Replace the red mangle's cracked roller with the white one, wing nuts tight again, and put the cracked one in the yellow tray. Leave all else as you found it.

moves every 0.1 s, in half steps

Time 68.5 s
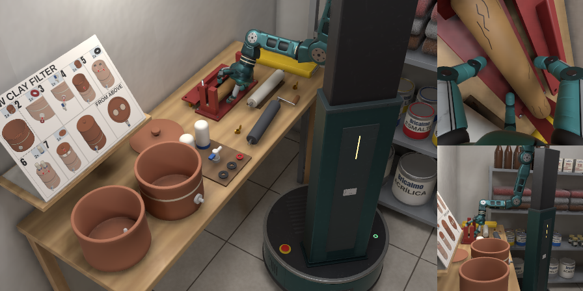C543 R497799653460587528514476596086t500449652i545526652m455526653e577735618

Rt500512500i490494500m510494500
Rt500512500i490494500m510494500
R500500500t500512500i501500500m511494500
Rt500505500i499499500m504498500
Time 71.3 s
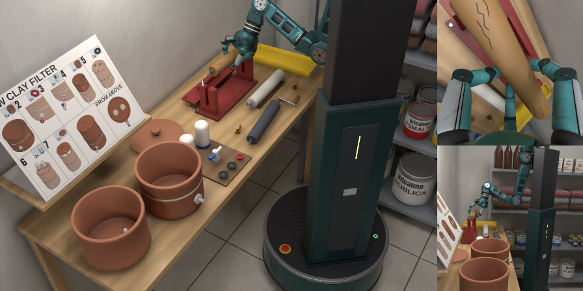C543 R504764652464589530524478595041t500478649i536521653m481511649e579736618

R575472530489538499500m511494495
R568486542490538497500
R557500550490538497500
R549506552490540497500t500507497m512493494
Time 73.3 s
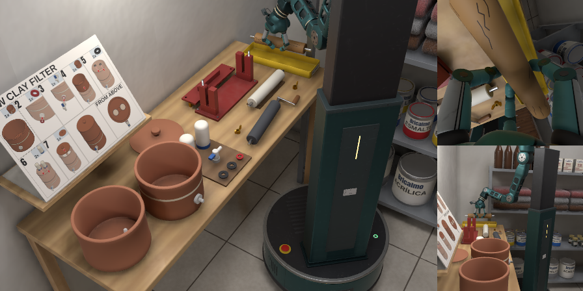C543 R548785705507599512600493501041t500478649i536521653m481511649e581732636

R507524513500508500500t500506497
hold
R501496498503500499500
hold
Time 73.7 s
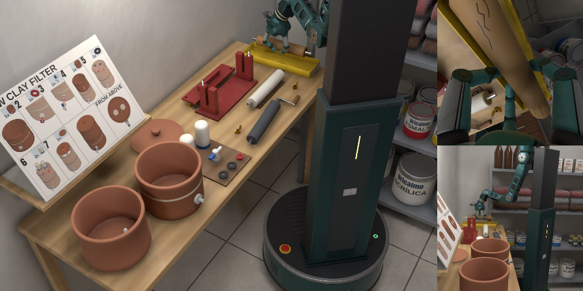C543 R549790708508599511600492496041t500478649i536521653m481511649e581732637

Rt500507497i471483489
R501500498
R504516497m513493493
R506534494
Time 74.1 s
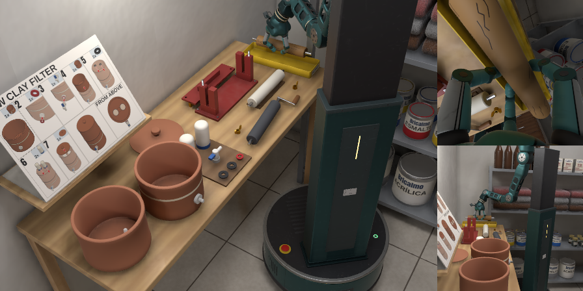C543 R549790708508599511600492496041t500478649i536521653m481511649e581732637

R506546494
R504546497
R500542500502498501500
R500536500
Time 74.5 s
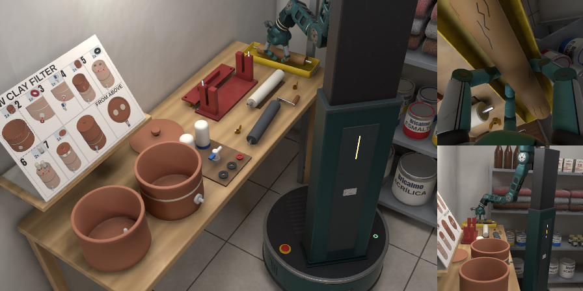C543 R550801707508599511600492496041t500478649i536521653m481511649e581732637

R501520498
hold
hold
R501504498t500505498i477487493m509495496
Rt500502500i492495499m503498499
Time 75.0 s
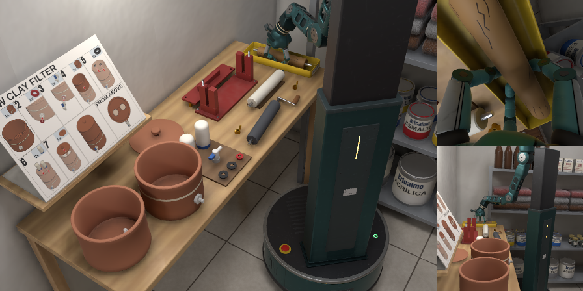C543 R550804707508599512600493497040t500478649i536521653m481511649e581732637

R501502498t500499500i501500500m499500500
Rt500499500m499501500
Rt500498500i501501500m498501500
Rt500497500i501501499m497502500
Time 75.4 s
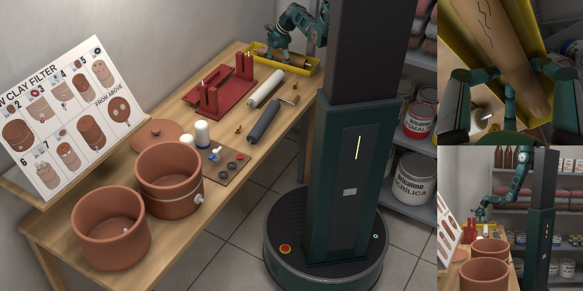C543 R550804707508599512600493497044t500476649i539522653m481511649e581732637

Rt500491501i504502499m491505501
Rt500485502i505503499m484509503
Rt500487502i506503499m481511503
Rt500491502i507504500m479512504
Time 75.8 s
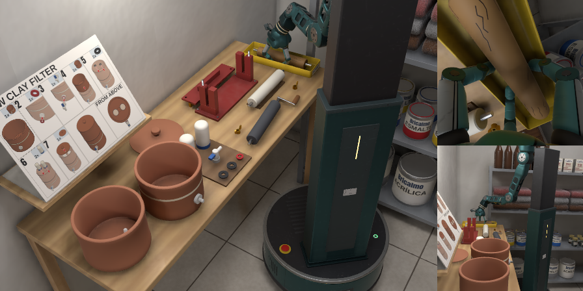C543 R550804708508599512600492497057t500463651i537521652m473515650e581732638

R500504496t500494502i509505500m480512503
Ri511506500m481511502
R498500495t500497501i513507500m482510501
R500482496i514508501
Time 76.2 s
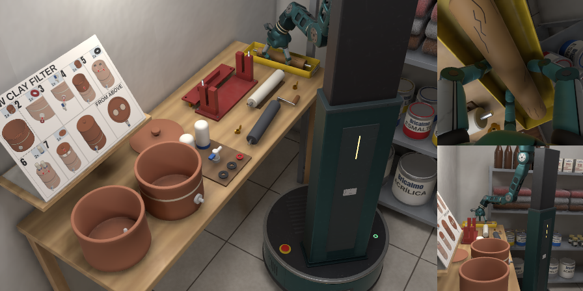C543 R550803707508599512600492497068t500458653i536521651m462522653e581732638

R500460496t500501500i515509501m487508500
R499444493503502504500i514508501m492505500
R499440486508498507500i505503500m505497500
R494450465516492513500i494497500m511494500
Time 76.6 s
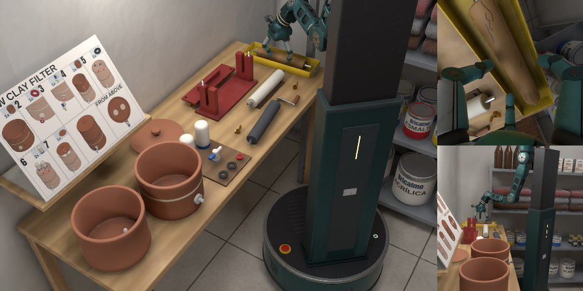C543 R550792705504599516600496498084t500459653i550529652m455526653e582733633

R489462441524488518500i490494500m512493500
R486472426527482522500i489494500
R484478418525478521500i492495500
R481482410523474517500i494496500
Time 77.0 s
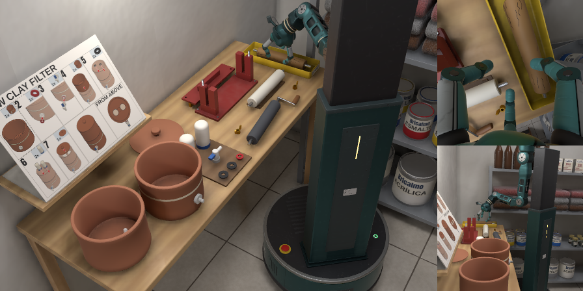C543 R546786690487594533599509512068t500460653i539523653m464521653e588736613

R479484402516468513500i495497500
R475486397507466508500
R474490394497466501500
R475496397485470494500
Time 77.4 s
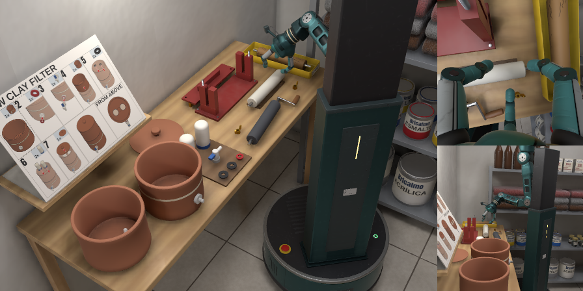C543 R542783671477591533594512532065t500460653i535520653m465520653e594735596

R477500405475474491500
R480506428475482491500
R488512452480488491500
R494510478
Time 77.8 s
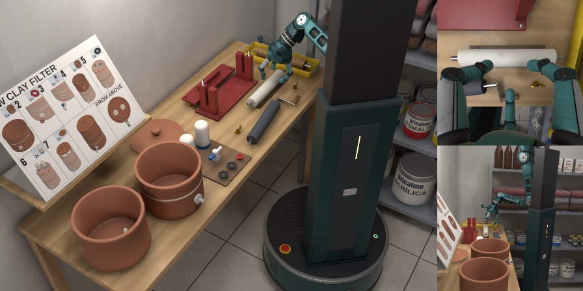C543 R538785655480597515589512544065t500460653i535520653m465520653e597735595

R498504492
hold
R500500500
Rt500498500i502501500m498501500
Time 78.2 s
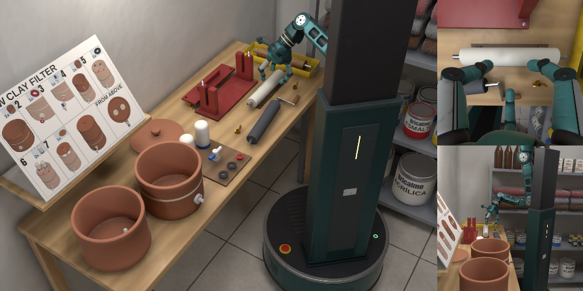C543 R538785654480597514589512544065t500460653i535520653m465520653e597735596

Rt500492500i507504500m493504500
Rt500488500i510506500m490506500
hold
hold
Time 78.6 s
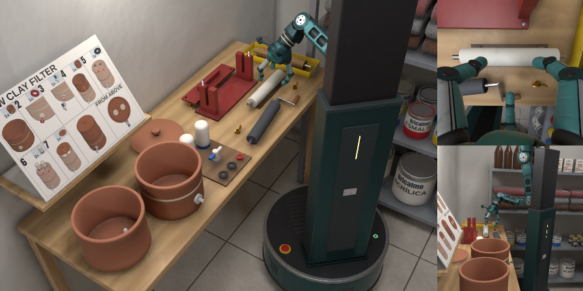C543 R538785654480597514589512544086t500448653i544525653m456526653e597735596

hold
R497502501
R486512508497500496500
R472524517496500495500
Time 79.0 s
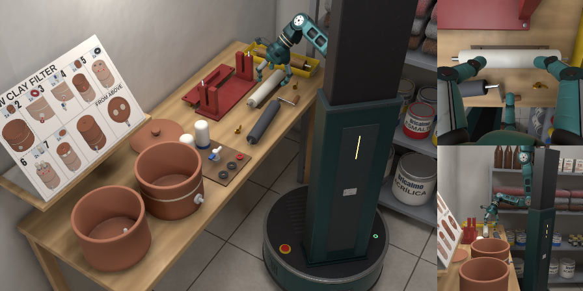C543 R537786655481597514589512544088t500448653i545526653m455526653e596735597

R460536526495500493500
R458546527493500492500
R469548519
R486546508
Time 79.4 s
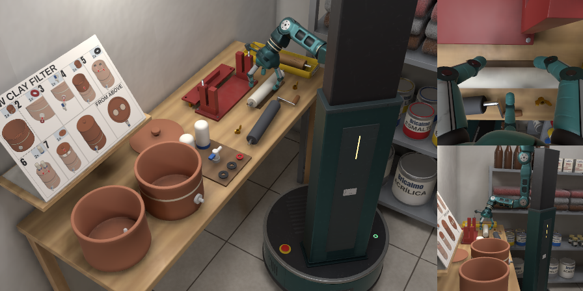C543 R529796660486599510590509543088t500448653i545526653m455526653e591736607

R497540501500500500500
R500530500
R500518500
hold
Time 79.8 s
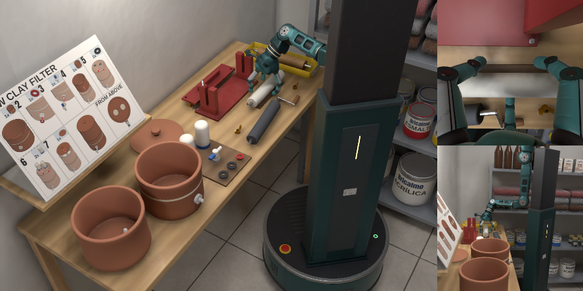C543 R529802660486599510590509543088t500448653i545526653m455526653e590736608

hold
hold
Rt500503500i498499500m502499500
Rt500508500i493496500m507496500
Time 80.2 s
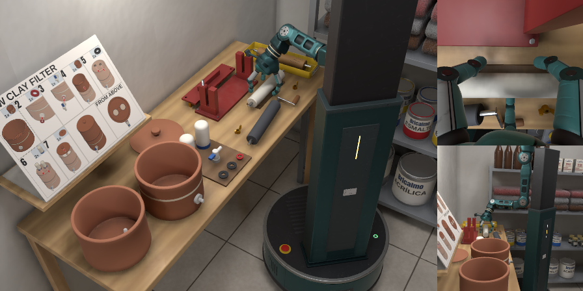C543 R529802660486598510590509544086t500449653i545526653m455526653e590736608

Rt500512500i490494500m510494500
Rt500512500i490494500m510494500
Rt500512500i489494500m511494500
Rt500512500i489494500m500500499
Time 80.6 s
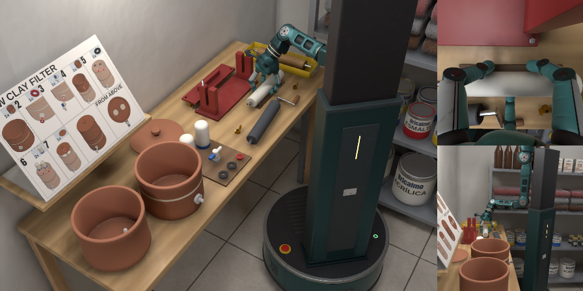C543 R529802660486599510590509544060t500464653i533519653m465520653e590736608

Rt500502499i497498499m504498498
Rt500506497i490495496m514492495
Rt500514493i481489490m526485490
Rt500521491i474485487m532481486
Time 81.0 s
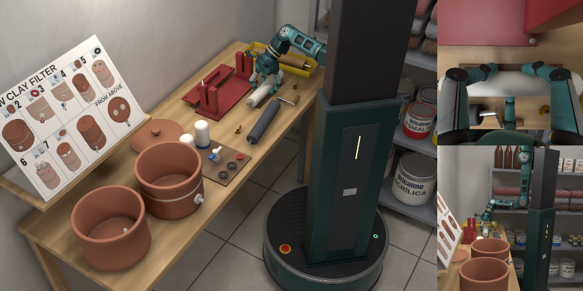C543 R529802660486598510590509544049t500470650i526515650m466520652e590736608

R500496500i477487488
R500486500
R500474500t500515494
R500460500t500514494i480489490
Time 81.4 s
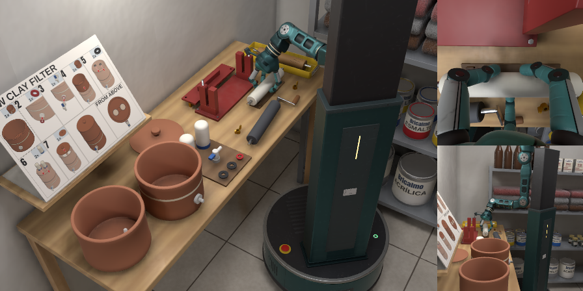C543 R529800660485598510590509544046t500473649i523514649m466520652e591736608

R503450499
R502450501
R500460500
R500478500
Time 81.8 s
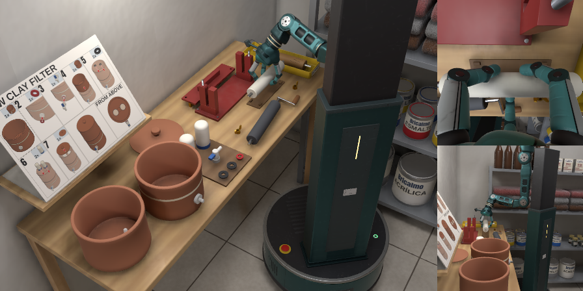C543 R529791660485598510590509544046t500473649i523513649m466520652e591736607

R500490500
hold
hold
R496470495501502503500
R486442492503502506500
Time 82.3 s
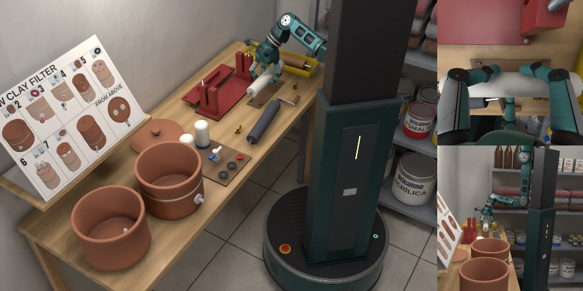C543 R529790660485598510590509543046t500473649i523513649m466520652e591736607

R468420487508500511500
R452412480508500514500
R434412479511500517500
R422422480512502520500
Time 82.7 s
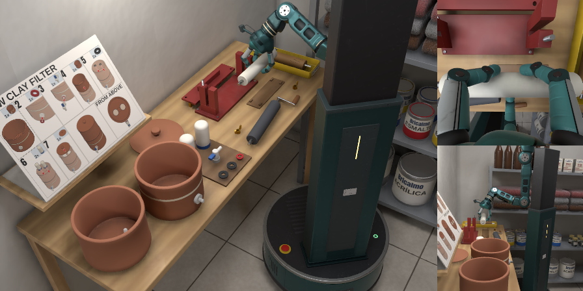C543 R519772656476596516589515544046t500473649i523513649m466520652e591736608

R411438483512502520500
R405456491512500520500
R404486504510500519500
R413516516507500516500
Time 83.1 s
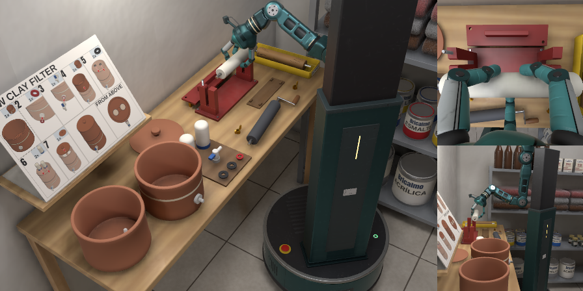C543 R499763655463590524586524544046t500473649i523513649m465520652e587736612

R446536516504500509500
R476538510503500504500t500513495m532481485
R498524504i481490490
hold
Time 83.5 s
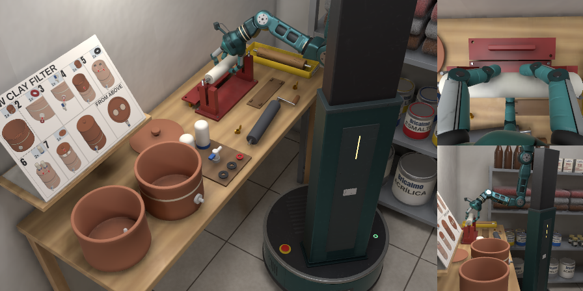C543 R491770657460588526586526545045t500474649i523513649m465520652e584736614

hold
Ri481490490
R502500501i481490490
R502510501i481490490
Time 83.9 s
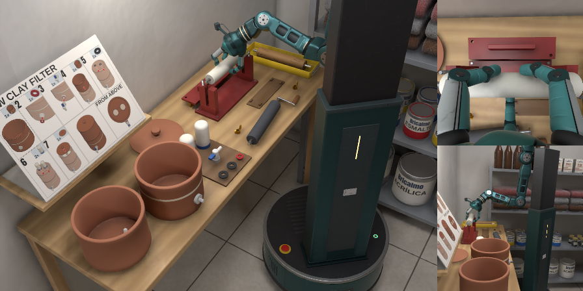C543 R491771657459587526585526545045t500474649i523513649m465520652e584736614

R503518499i481490490
R503522499i481490490
R503522499i480490490
R503524499i480490490
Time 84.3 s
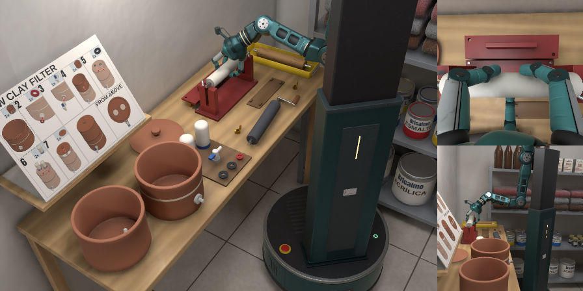C543 R492775657459588526585526545045t500474649i523513649m465520652e585736613

R503526499i480490490
R501534498i480490491
R501540498i480491491
R501544498i481491491
